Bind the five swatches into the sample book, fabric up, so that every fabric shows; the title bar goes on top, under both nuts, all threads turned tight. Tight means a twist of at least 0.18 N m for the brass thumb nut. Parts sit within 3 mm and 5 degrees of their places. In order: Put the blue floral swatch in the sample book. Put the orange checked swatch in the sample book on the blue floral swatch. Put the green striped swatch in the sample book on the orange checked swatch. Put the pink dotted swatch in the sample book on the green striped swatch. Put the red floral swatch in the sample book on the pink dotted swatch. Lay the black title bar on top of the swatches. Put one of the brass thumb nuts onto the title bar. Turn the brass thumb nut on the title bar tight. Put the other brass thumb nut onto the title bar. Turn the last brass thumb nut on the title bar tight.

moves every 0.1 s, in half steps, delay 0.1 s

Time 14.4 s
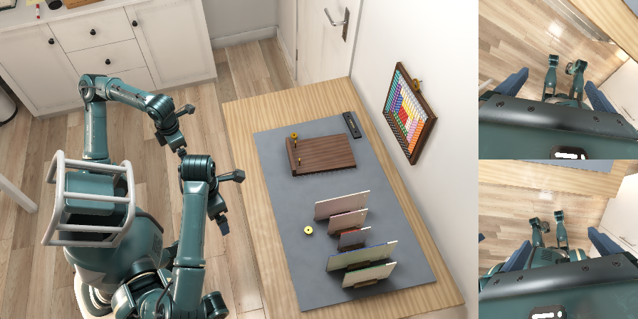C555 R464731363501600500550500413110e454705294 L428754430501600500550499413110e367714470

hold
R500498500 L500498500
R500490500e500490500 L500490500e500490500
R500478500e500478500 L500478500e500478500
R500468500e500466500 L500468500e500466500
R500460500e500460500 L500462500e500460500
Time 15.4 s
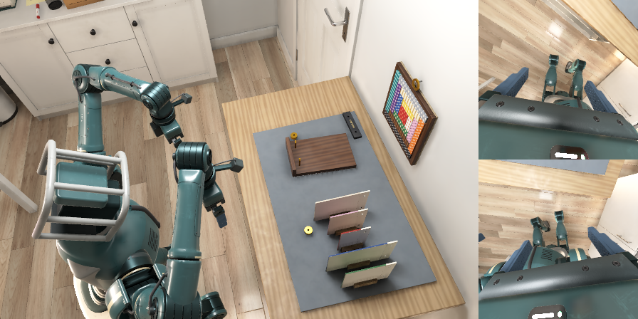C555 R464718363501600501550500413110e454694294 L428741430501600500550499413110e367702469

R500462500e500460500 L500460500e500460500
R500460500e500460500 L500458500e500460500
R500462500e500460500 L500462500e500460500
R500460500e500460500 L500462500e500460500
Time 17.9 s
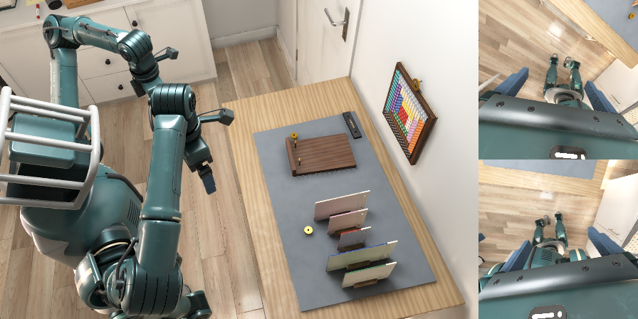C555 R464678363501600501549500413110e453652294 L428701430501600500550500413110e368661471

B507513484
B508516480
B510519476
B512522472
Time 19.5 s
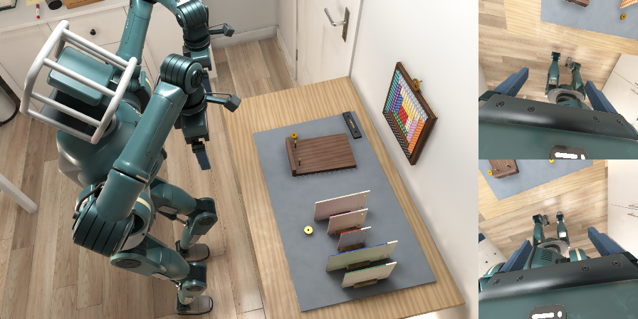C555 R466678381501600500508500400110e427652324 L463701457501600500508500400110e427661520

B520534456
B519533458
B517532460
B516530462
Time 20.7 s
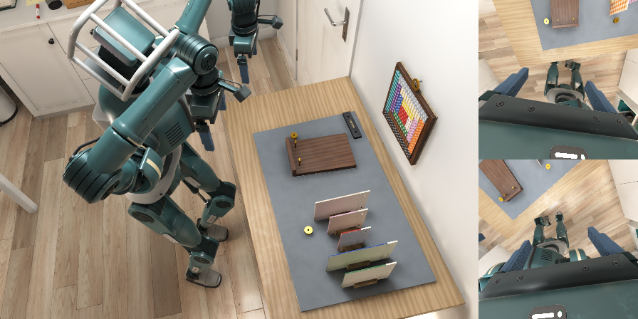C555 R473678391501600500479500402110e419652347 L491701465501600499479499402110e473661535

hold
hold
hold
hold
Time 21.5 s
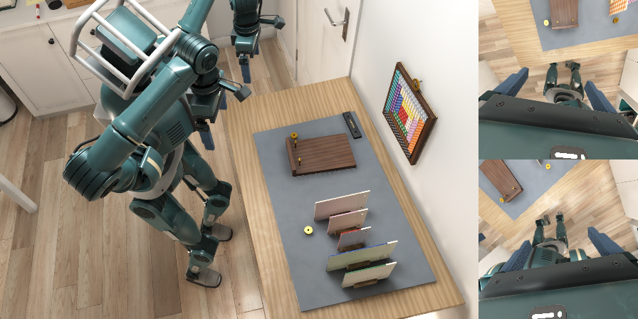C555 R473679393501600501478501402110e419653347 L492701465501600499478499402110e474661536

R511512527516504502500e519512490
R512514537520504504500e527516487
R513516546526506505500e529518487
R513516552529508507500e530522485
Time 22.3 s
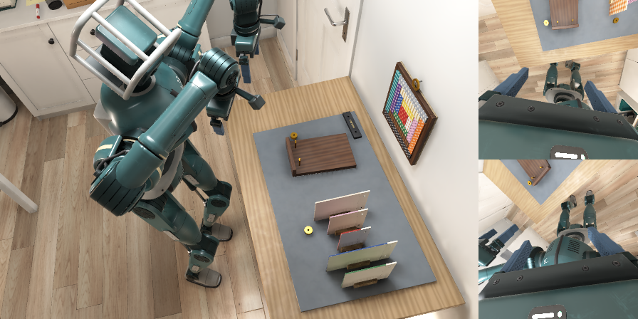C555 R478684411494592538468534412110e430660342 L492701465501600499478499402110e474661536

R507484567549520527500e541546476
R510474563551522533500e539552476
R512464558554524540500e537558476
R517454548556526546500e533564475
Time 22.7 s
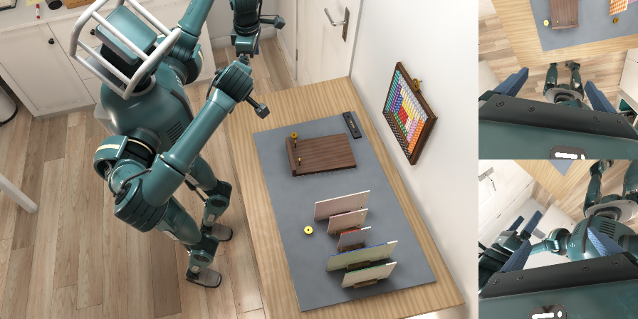C555 R481680428484565574443555439110e442673336 L492701465501600499478500402110e474661536

R523446534557528552500e531568475
R530438519556528558500e527572475
R540434502558526564500e523576476
R552436485557524570500e516578478
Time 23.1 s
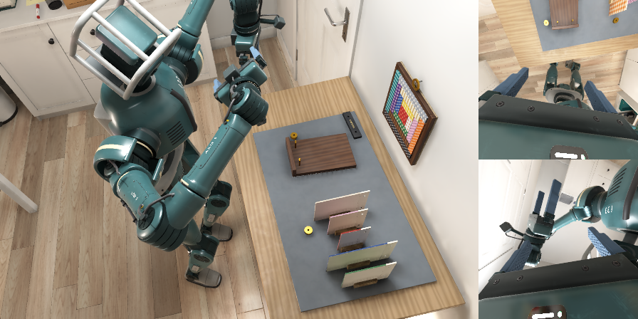C555 R486667434484520597412542477110e448689331 L492701465501600499478499402110e474661536

R564440466559524574500e510580479
R574448447558522578500e504582480
R584460430558520580500e498584482
R591476415560516583500e493580485
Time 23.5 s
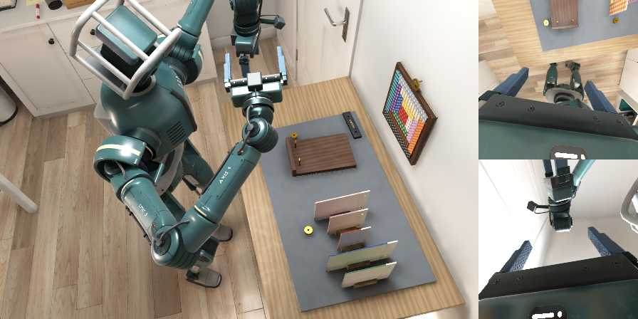C555 R501655425505472596401489502110e449707327 L492701465501600499478499402110e474661536

R594496403560514583500e485578486 Le502502500
R595518393560512583500e477578486
R592538387560510581500e475572489
R586558386560510579500e471568491
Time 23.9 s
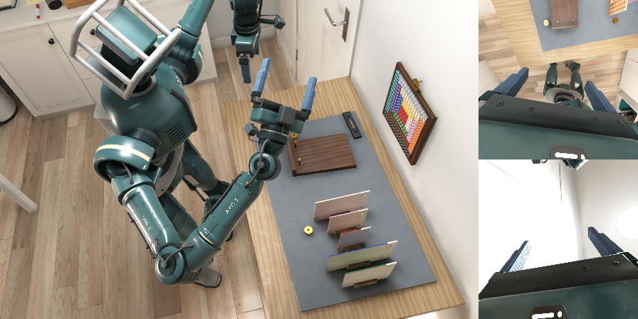C555 R522656402541446573427432491110e444723323 L492701465501600499478499402110e474661536

R578574385560510579500e465568492
R570594389561508577500
R565618394561510575500
R556642403557512576500e462552498
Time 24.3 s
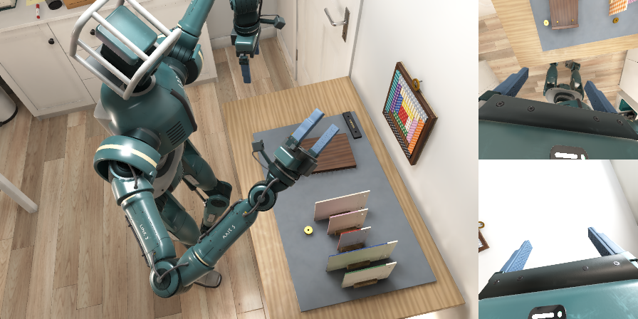C555 R539675377577454545474414456110e436736322 L492701465501600499478499402110e474661536

R541656414553514574500e462548500
R524662426549514571500e462540500
R509658437547514567500e462532500
R493652447544514563500e464530502
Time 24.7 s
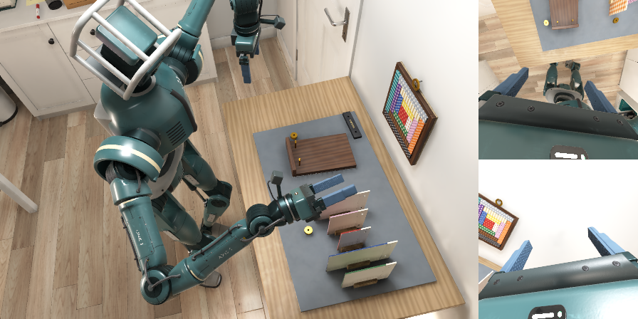C555 R547710358597490524512435425110e427745321 L492701465501600499478499402110e474661536

R480642456538516558500e464526502
R469630465535514554500e466520501
R463616472531512549500e468514499
R460602480526512543500e472512499
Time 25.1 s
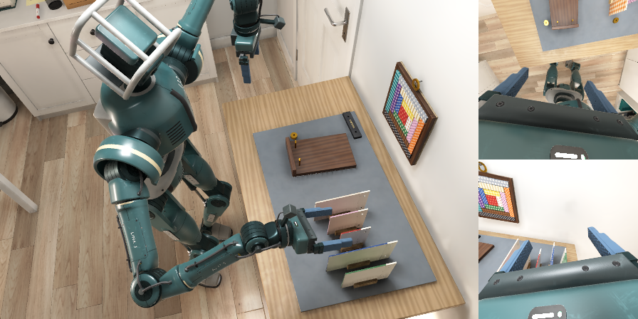C555 R542737350596523516524465409110e421749322 L492701465501600499478499402110e474661536

R461588486522512538500e476510502
R463576490519510534500e480508502
R467560493515508528500e484506500
R472546495512506521500e488506501
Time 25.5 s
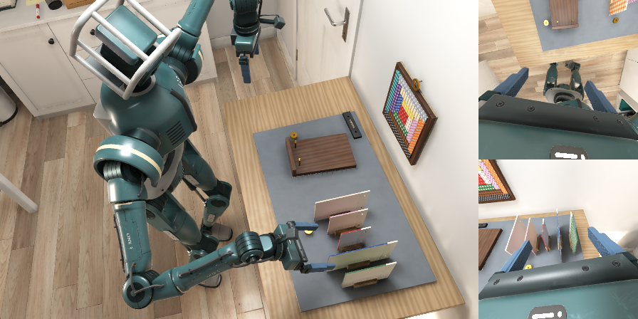C555 R534758346587548515522490403110e415751322 L492701465501600499478499402110e474661536

R478532496509504515500
R486522499505504511500
R494510499
hold
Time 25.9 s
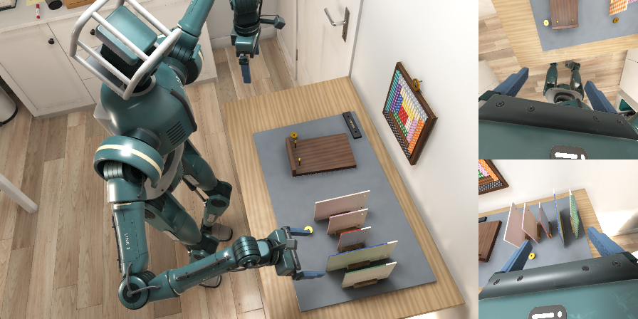C555 R528766345580557515519500402110e412751322 L492701465501600499478499402110e474661536

hold
R502510500500500500460 L508506497496510502460
R504522500500500500460 L517516490489522505460
R510544501502498500460 L534528481481532510460
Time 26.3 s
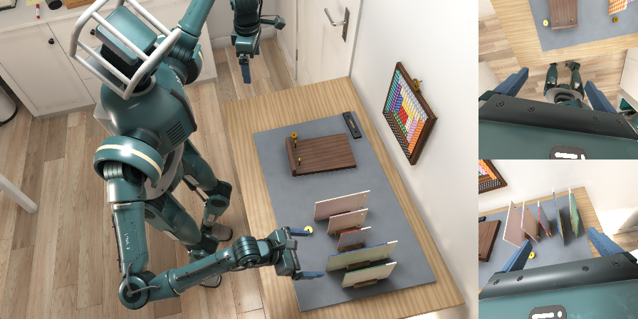C555 R529768345580557515519500402101e412752322 L493702464500600497473497404104e476663536

R514560501502498500460 L547538475473540513460
R514568503500500500460 L553544471467542513460e541554510
R512564503500500500460 L555544469465540510460e539554508
R508548501500500500461 L556544467463538508460e540560504
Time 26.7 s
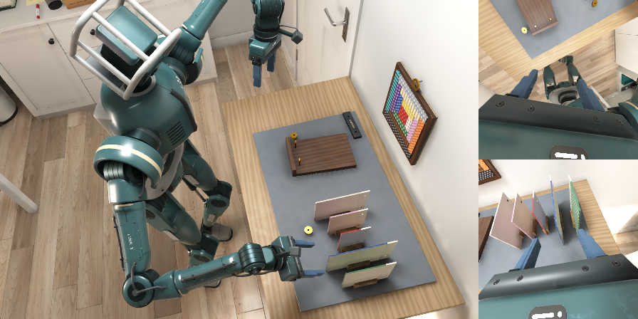C555 R531781346580558516520500402065e413758326 L503710459487597478447474419068e486675538

R506530501 L556546467459538506467e538564502
L556548467457538504500e536566500
R500502500 L551552469458536502500e535566496
L539568468458534498500e530572497
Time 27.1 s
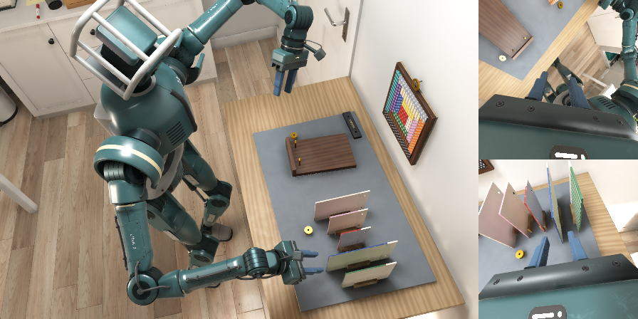C555 R532786346580558516520500402030e414759327 L516721451473585455429451449032e494690538

L525582468460534496500e524574498
L507588473465532490500e518568500
L494586477469530485500e509564507
L489566485478524484500e506548505
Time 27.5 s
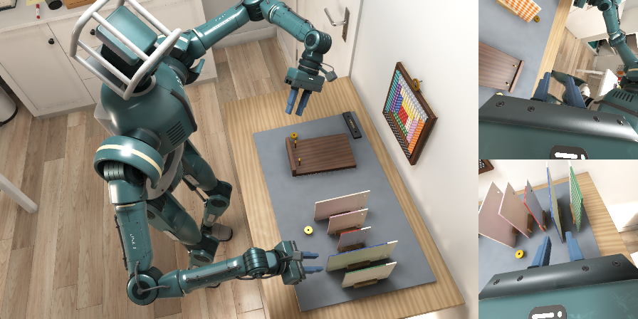C555 R532787346580558516520500402030e414760327 L520736445464573442419444480030e498702538

L491542491485518486500e502526502
L496518496491510493500
hold
L500500500500500500500
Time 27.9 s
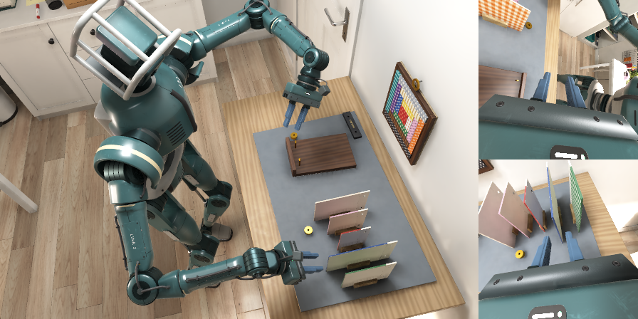C555 R532787346580558516520500402030e414760327 L519747443462569438413451499030e498709538

L500500500
hold
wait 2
R512512503500500500494
R524524504500500500484
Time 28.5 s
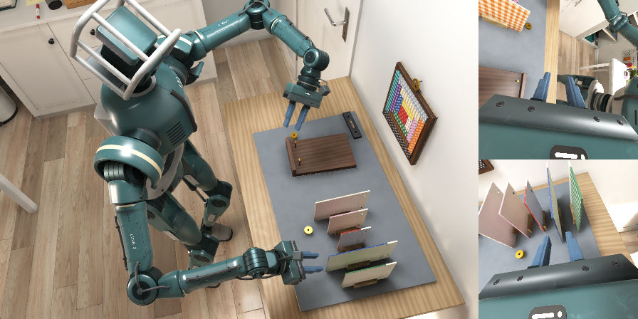C555 R533787346580558516520500402030e415760327 L519747443462569438413451499030e498709538

R535534508
R543540508500502500500
R539534508
R530522505
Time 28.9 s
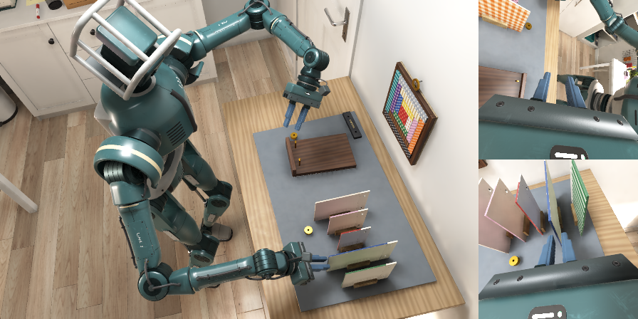C555 R540794348580558516519501402014e421764331 L519747443462569438413451499030e498709538

R516510504
hold
R500502500
R500500500500500500486
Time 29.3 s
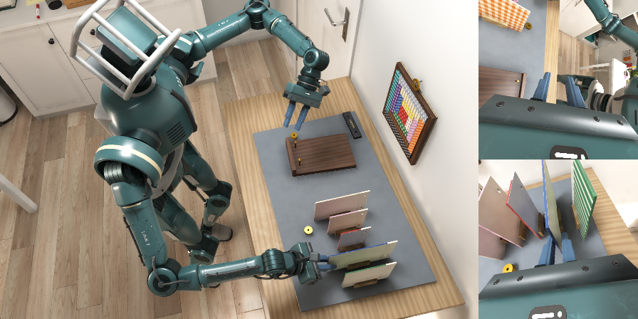C555 R544797349580558516519500402014e425766334 L519747443462569438413451499030e498709538

R500500500
hold
hold
hold
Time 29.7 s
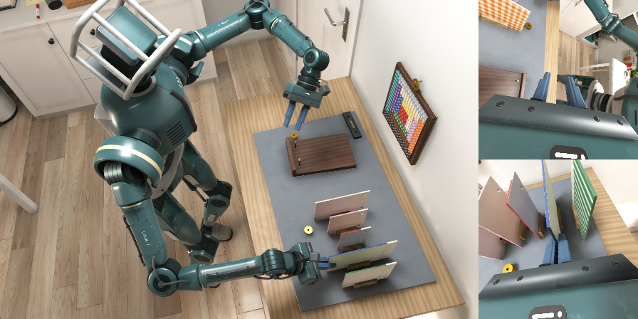C555 R544797349580558516519500402004e425766334 L519747443462569438413451499030e498709538

hold
R500486498
R500466500
R500436500
R498414504
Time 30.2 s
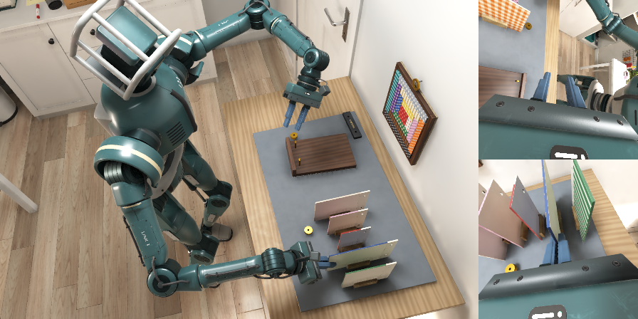C555 R544793349580558516519501402003e425765333 L519747443462569438413451499030e498709538

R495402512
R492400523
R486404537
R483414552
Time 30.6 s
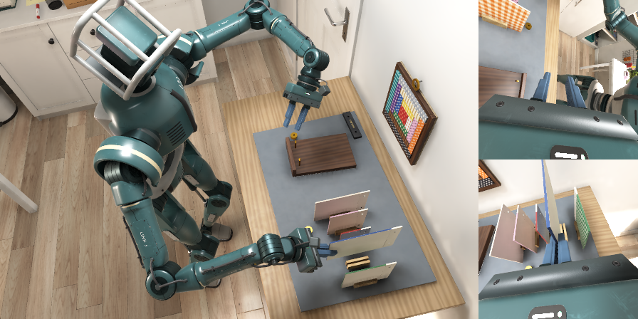C555 R542770352580558516519500402003e428758329 L519747443462569438413451499030e498709538

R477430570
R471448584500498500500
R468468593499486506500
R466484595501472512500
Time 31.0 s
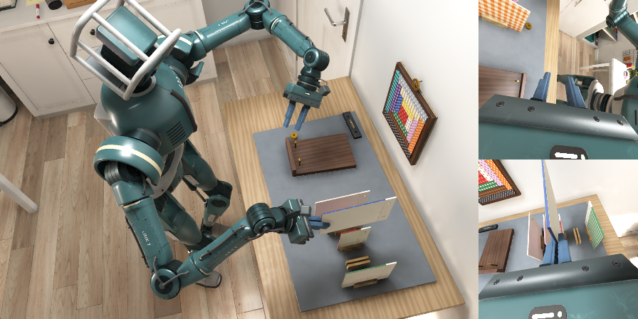C555 R537756369580558517520500402003e433757331 L519747443462569438413451499030e498709538

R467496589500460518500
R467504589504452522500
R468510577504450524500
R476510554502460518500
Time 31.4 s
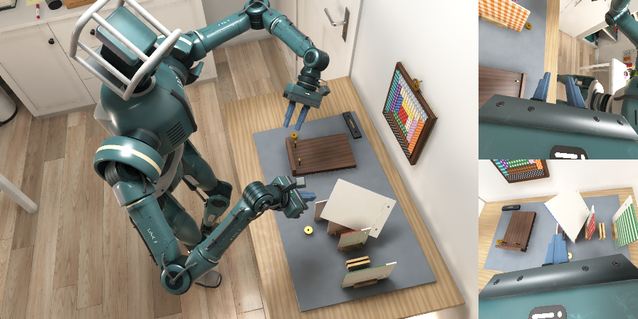C555 R529755388562568538548505412000e441755333 L519747443462569438413451499030e498709538

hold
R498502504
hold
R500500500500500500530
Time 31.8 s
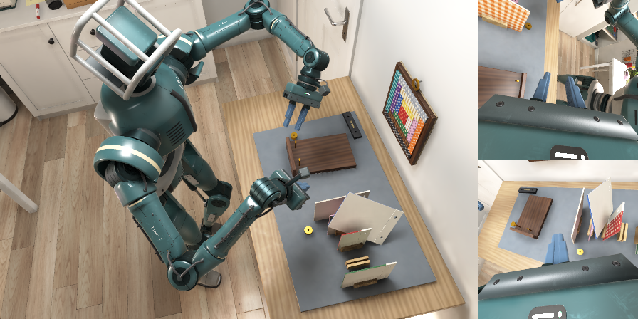C555 R527756393553571546558509419000e442754334 L519747443462569438413451499030e498709538

R504502498498502498500
R508504497494504495500
R515512495487510493500
R523516492481516490500
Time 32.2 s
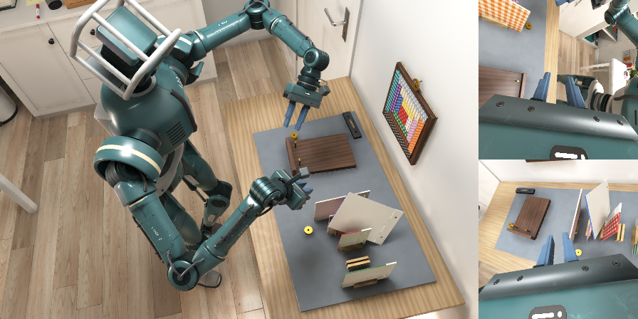C555 R529757392557572540555503417027e443755334 L519747443462569438413451499030e498709538

R529518491477518488500
R531518489475518485500
R531518489476518483500
R529518489476520483500
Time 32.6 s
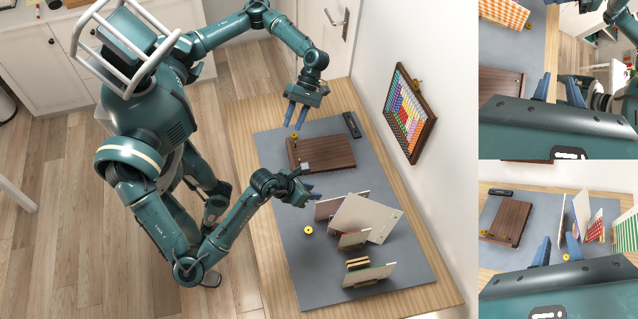C555 R535761390567571521544485412030e445755336 L519747443462569438413451499030e498709538

R529518489475520485500
R529518489475520485500
R527516489477520486500
R525514489477518486500
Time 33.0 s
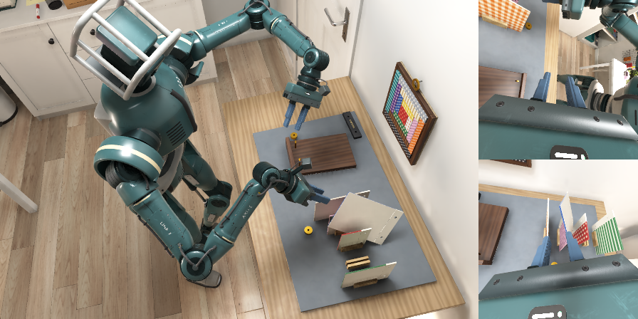C555 R541765388576564497528463411030e448757341 L519747443462569438413451499030e498709538

R519510492483512488500
R513506495489508493500
hold
hold
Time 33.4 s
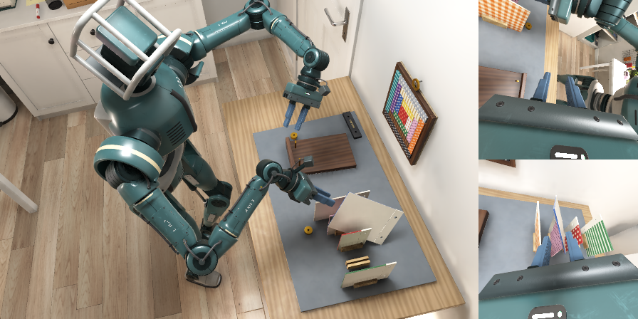C555 R545767387580558483517452414030e451759345 L519747443462569438413451499030e498709538

hold
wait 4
R513508495500502500494
R529516493500502500484
R543526490500502500500
